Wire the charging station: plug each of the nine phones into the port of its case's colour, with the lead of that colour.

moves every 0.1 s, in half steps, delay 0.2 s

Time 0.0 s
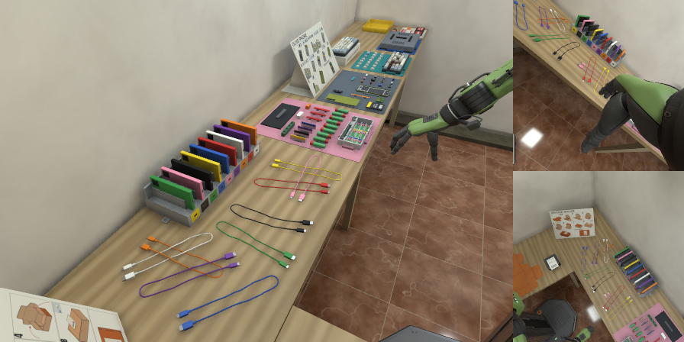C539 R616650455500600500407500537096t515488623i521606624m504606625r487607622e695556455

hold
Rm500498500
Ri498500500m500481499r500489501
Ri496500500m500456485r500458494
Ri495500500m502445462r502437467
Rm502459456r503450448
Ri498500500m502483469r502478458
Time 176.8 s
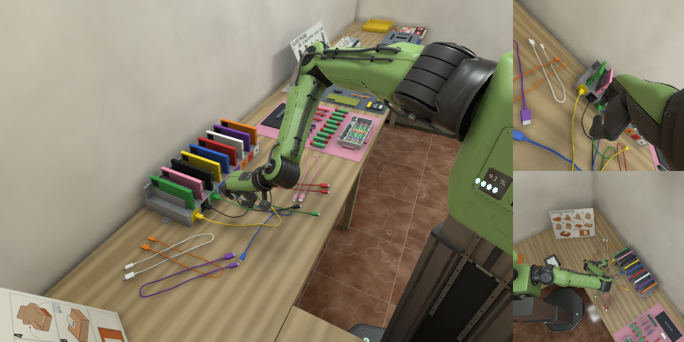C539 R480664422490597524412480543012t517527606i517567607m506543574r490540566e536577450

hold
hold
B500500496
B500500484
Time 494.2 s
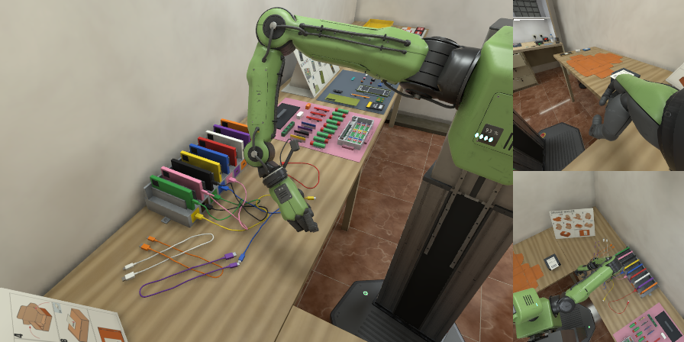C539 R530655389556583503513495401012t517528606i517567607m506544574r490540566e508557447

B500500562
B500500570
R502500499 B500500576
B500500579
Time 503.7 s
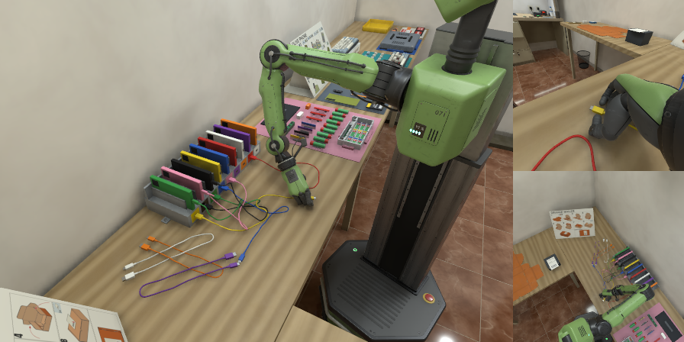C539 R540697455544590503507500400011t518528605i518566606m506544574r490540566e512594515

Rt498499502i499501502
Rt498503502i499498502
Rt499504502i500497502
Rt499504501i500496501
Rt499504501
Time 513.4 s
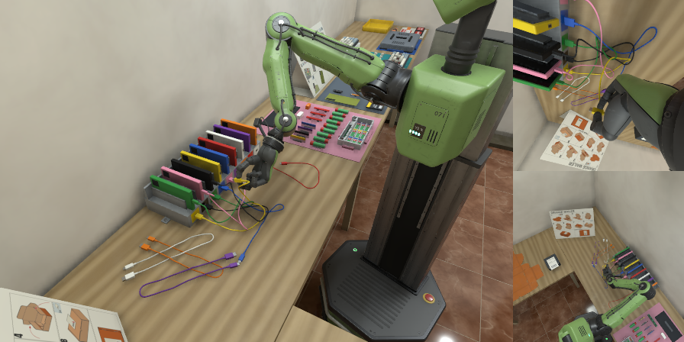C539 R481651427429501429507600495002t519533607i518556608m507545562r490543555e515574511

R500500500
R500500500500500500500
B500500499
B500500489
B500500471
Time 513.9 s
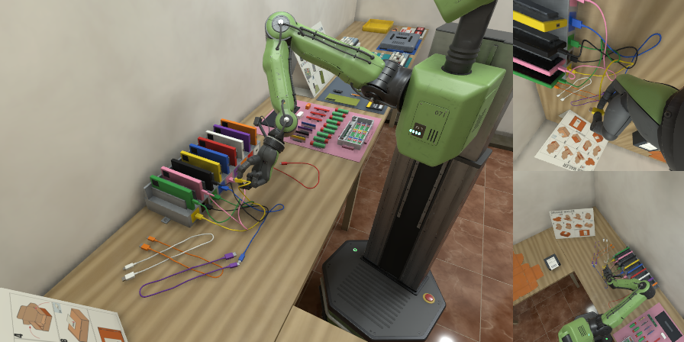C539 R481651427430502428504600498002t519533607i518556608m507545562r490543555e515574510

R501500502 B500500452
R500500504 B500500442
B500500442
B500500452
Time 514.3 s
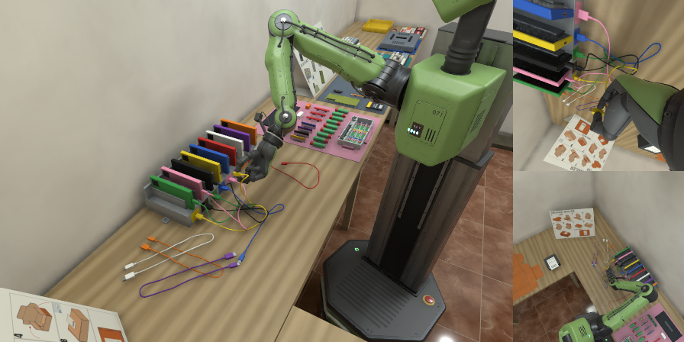C539 R479651441424502435504600498002t518533607i518556608m507545562r490543555e522574523

B500500470
hold
R500498497
hold
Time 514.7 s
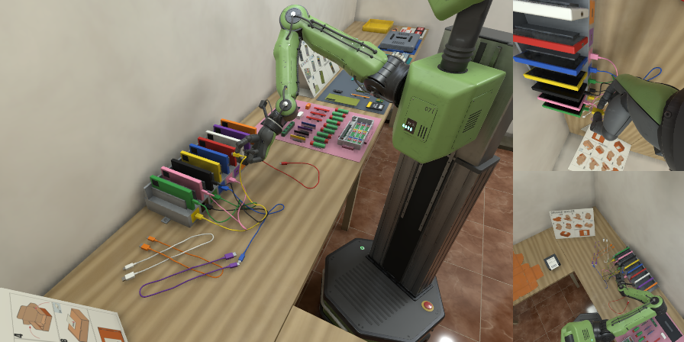C539 R478651459417501445504600497002t518533607i518556608m507545562r490543555e529575534

hold
hold
R500500500
hold
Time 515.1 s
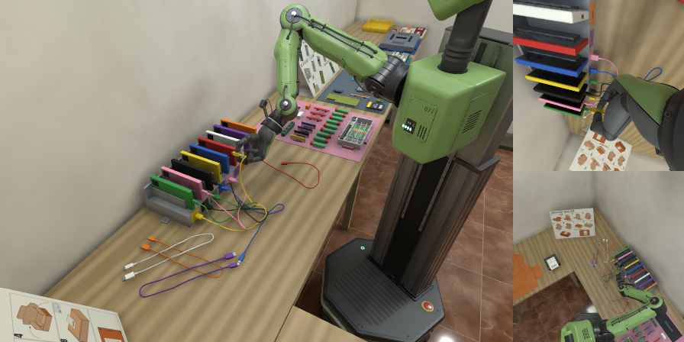C539 R478651459417501444504600497002t518533607i518556608m507545562r490543555e528574533

hold
hold
hold
R500506500e500506500
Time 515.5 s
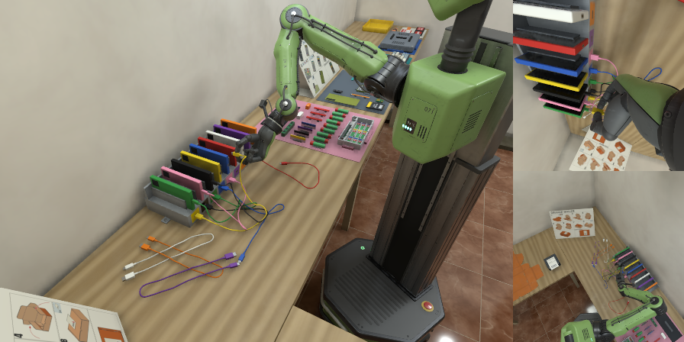C539 R478651458417502444504600497002t518533607i518556608m507545562r490543555e528574533

R500520500e500520500
R500538500e500536500
R500552500e499546499
R500558497e497548497
R500554497e497546497
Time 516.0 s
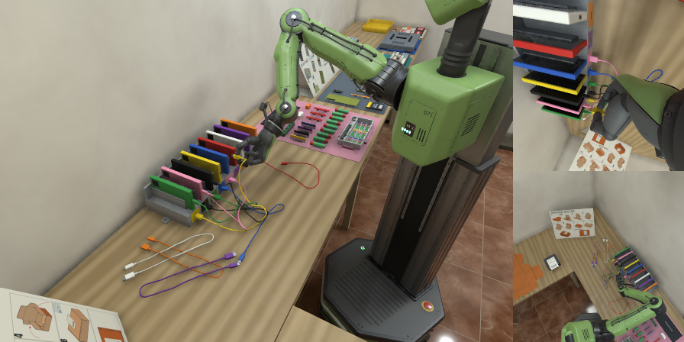C539 R478656459417502444504600497002t518533607i518556608m507545562r490543555e528581533

R500550497e499546499
R500548497e500546500
R500544497e500544500
R500532497e501538501
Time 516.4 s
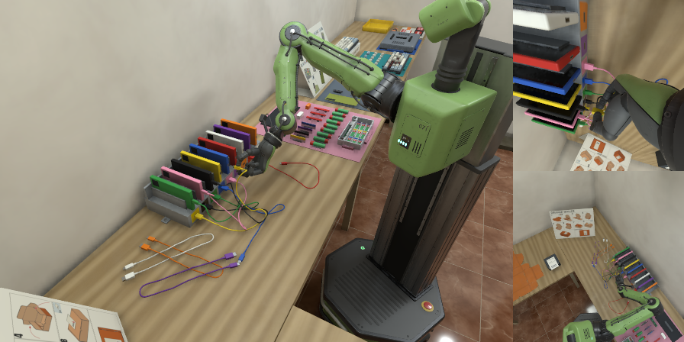C539 R478667459417503444505600498002t518533607i518556608m507545562r490543555e528591533

Re501520501
hold
hold
R500502500
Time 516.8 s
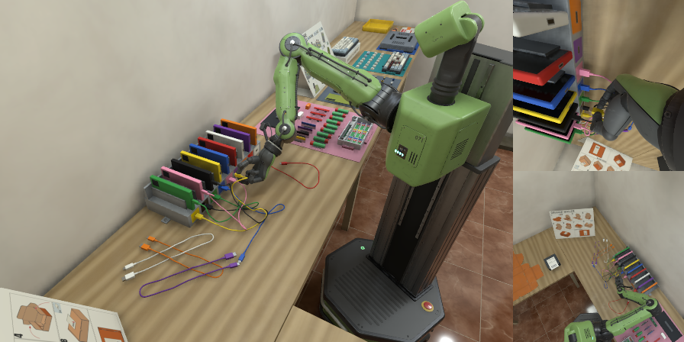C539 R478673458417501444504600497002t518533607i518556608m507545562r490543555e528596533

hold
hold
hold
hold
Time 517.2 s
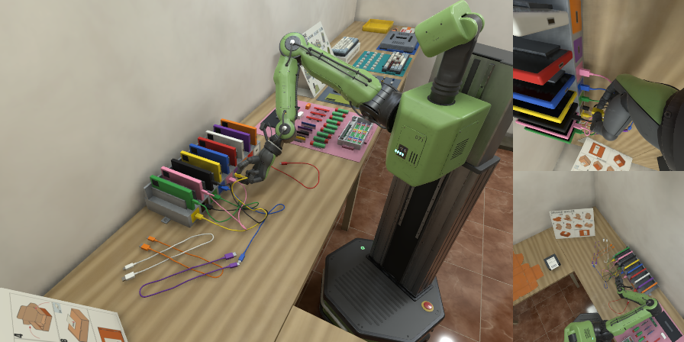C539 R478673458417502444504600497002t518533607i518556608m507545562r490543555e528595533

R500500500
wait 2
R487502501500498500500
R472506502503494500500
R462506503504494499500
R463506504504494499500
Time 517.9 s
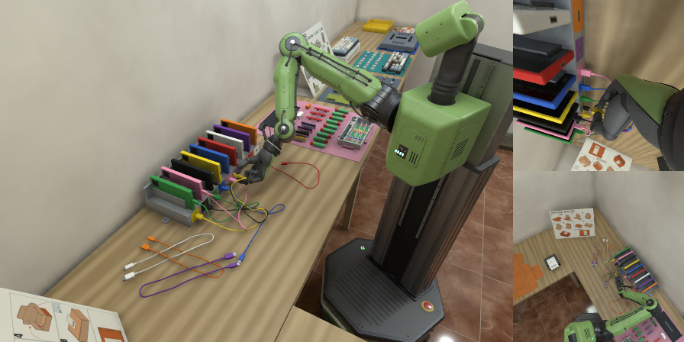C539 R475673459418502443504600498002t518533607i518556608m507545562r490543555e528596533

R467502506503496497500
R473502509501498499500
R481500509
R488500508
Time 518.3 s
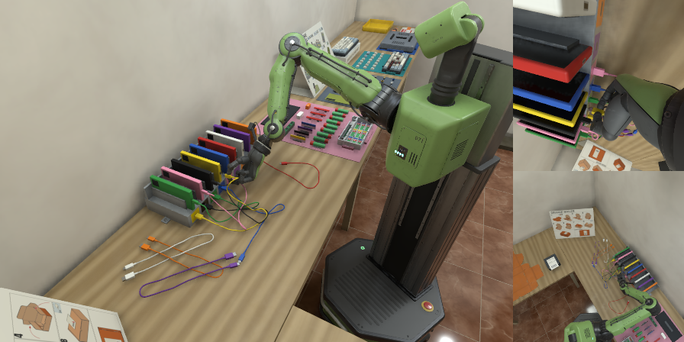C539 R468674460420504440505600500002t518533607i518556608m507545562r490543555e528595532

hold
hold
hold
hold
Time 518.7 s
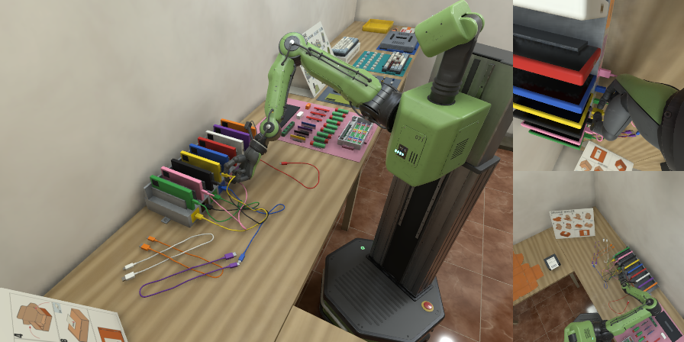C539 R467674461420504440505600500002t518533607i518556608m507545562r490543555e528595532

hold
R497500500501500501500
R497500500504502502500
R496502501
R496502501
R496500504497500500500
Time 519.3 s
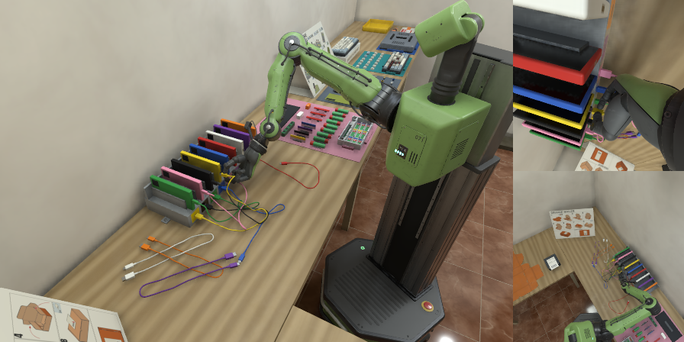C539 R466674461419505441504600502002t518533607i518556608m507545562r490543555e527594531

R495498507494500500500
R496498504494502500500
R497500503496502498500
hold
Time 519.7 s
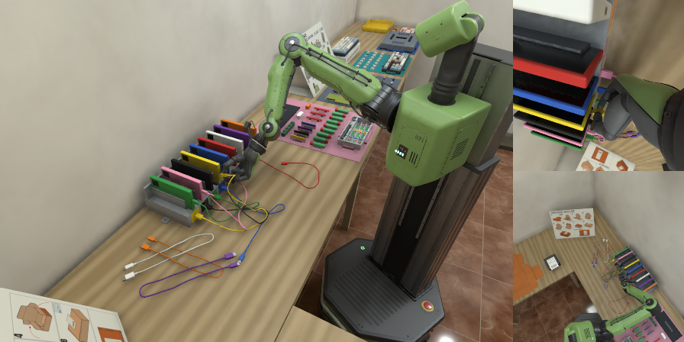C539 R465674462419504441505600499002t518533607i518556609m507545562r490543555e528596533

hold
hold
hold
hold
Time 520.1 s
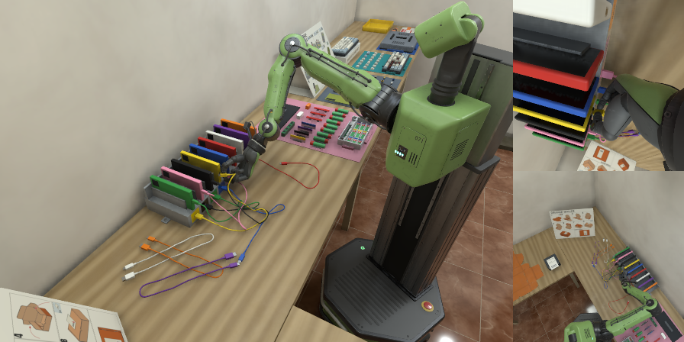C539 R465674462419503442505600498002t518533607i518556609m507545562r490543555e528597533

R510500499
R518502499500500503500
R521502505500502506500
R517502512500506508500
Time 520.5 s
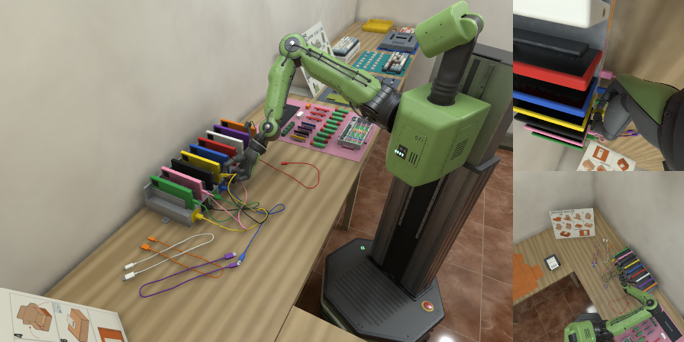C539 R467674462419503442505600499002t518533607i518556609m507545562r490543555e528597534

R511498517500506508500
R506500516501506507500
hold
hold
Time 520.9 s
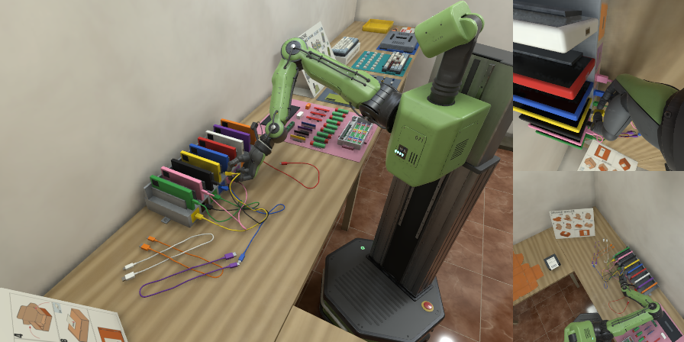C539 R469674465417498445499600498002t518533607i518556609m507545562r490543555e531603540

hold
R500500500
hold
hold
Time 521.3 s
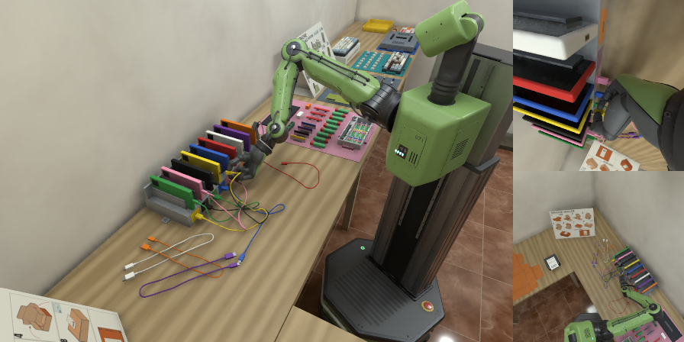C539 R469674465416498445499600499002t518533607i518556609m507545562r490543555e531603540

hold
R497498500493506495500
R493496501486512491500
R490498501488510492500
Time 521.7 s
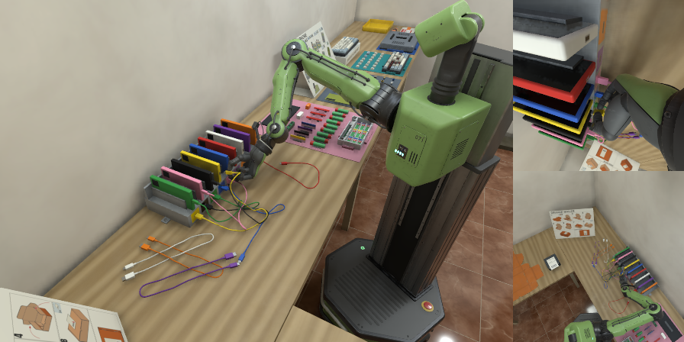C539 R469674466415498448501600496002t518533607i518556609m507545562r490543555e531603540

R489500502
R491500503
R493500501500498500500
R494500497501496499500
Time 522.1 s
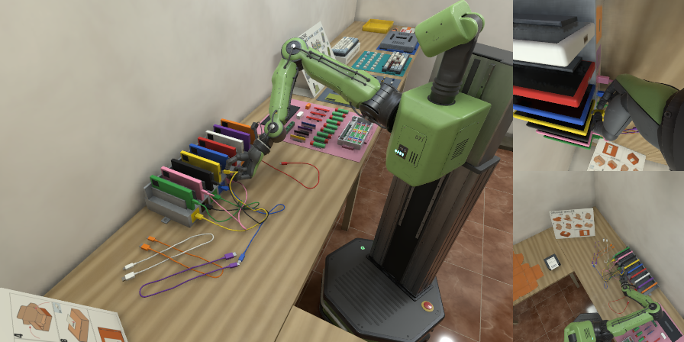C539 R467674466413498450503600492002t518533607i518556609m507545562r490543555e531602539

R496500493501496499500
R497500494501496499500
R499500493501496499500
R497500494501496499500
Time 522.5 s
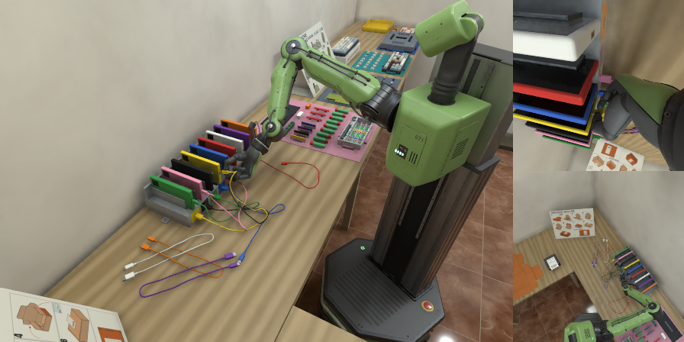C539 R466674465415500448504600493002t518533607i518556608m507545562r490543555e530601538

R497500494
R499500496501498499500
R499500496
R500498497500498500500
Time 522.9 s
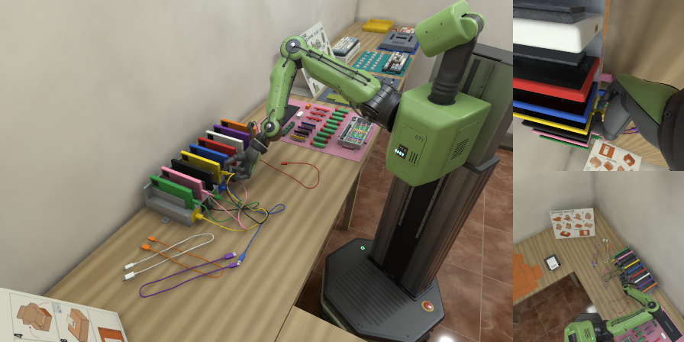C539 R466674464416501446505600494002t518533607i518556608m507545562r490543555e529599537

hold
hold
hold
R499500499
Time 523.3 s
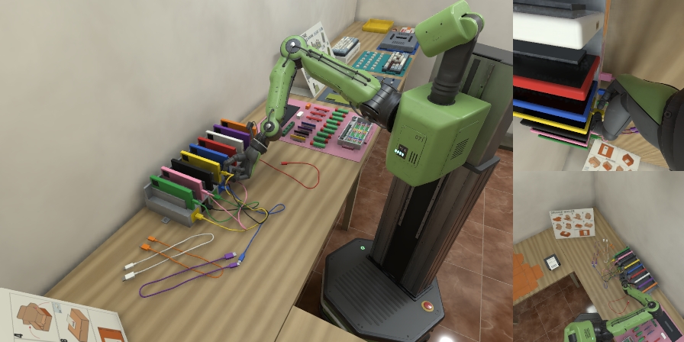C539 R466674464416501445506600494002t518533607i518556608m507545562r490543555e530599537

hold
hold
R503500500
R503500500499502501500
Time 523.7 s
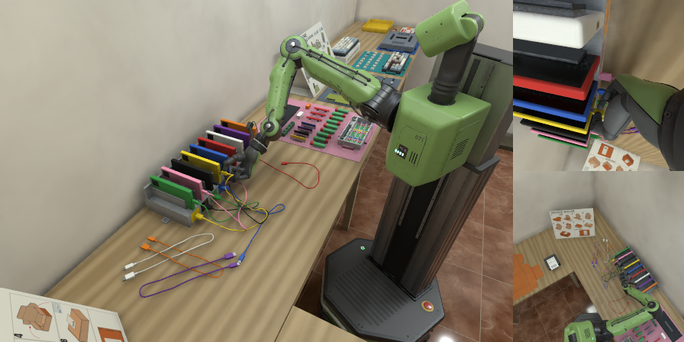C539 R466674464416501445506600494002t518533607i518556608m507545562r490543555e529599537

R507500499
R509500497
R510500493
R506500492503498500500
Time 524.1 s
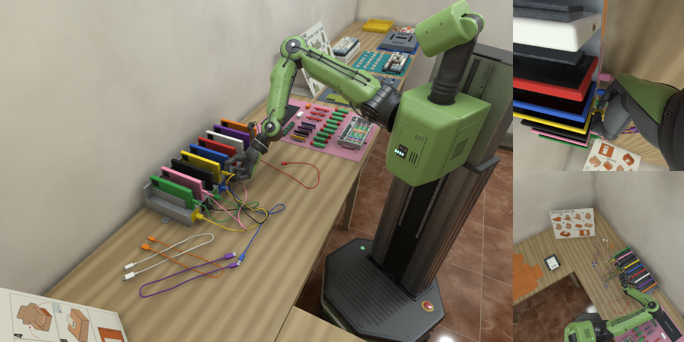C539 R467674464416501446505600493002t518533607i518556608m507545562r490543555e530600537

R502500490504496499500
R496498490503496497500
R496498493502496496500
R495498494
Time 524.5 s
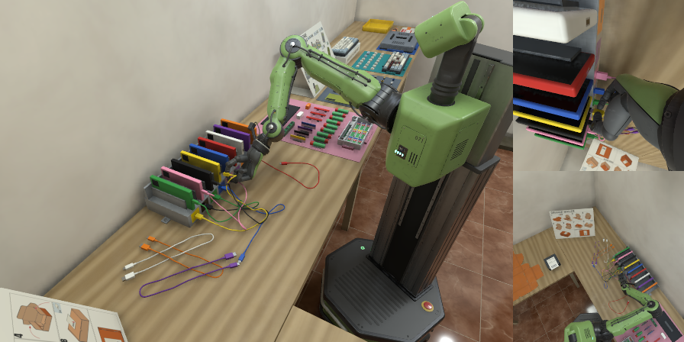C539 R468674462417502445506600495002t518533607i518556608m507545562r490543555e529598535

R496500498501498499500
hold
hold
hold
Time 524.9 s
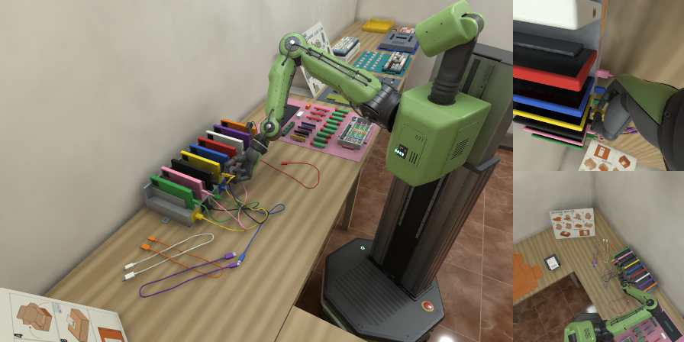C539 R467674462418504443508600496002t518533607i518556608m507545562r490543555e528596533

R499500499
hold
hold
R500500500
hold
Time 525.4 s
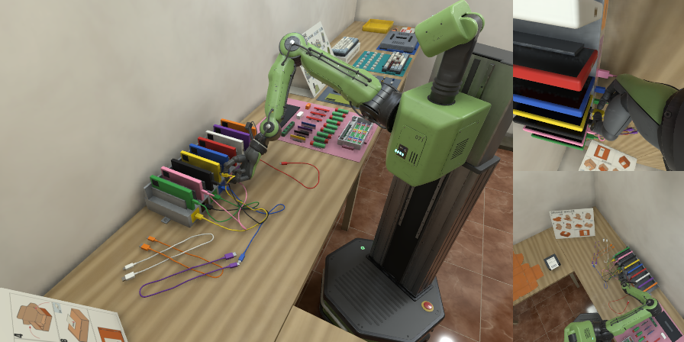C539 R467674461418504443508600496002t518533607i518556608m507545562r490543555e528596533

hold
R499500501500500503500
R500500503
R498500504
hold
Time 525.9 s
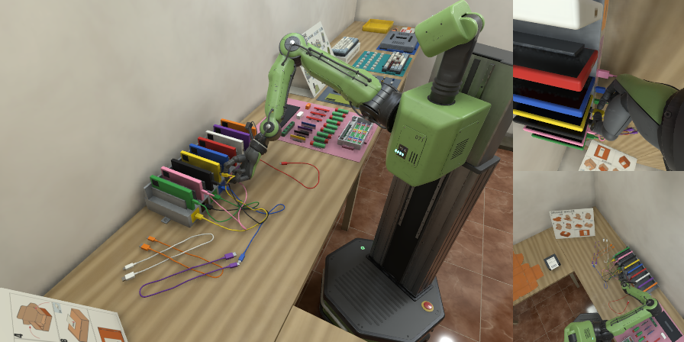C539 R466674462418503443506600496002t518533607i518556608m507545562r490543555e528597534

R497500503
R497500503
R497500503
R494498503t500507496i502491496
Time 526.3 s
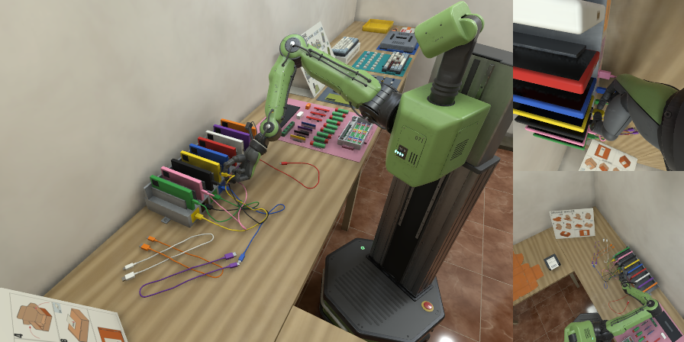C539 R466674462418503443506600496002t518533607i518556608m507545562r490543555e529598535

Rt500506497i502492497
R494500503501500501500t500507496i501491496
Rt500506497i500493496
R497500500t501508496i501491495
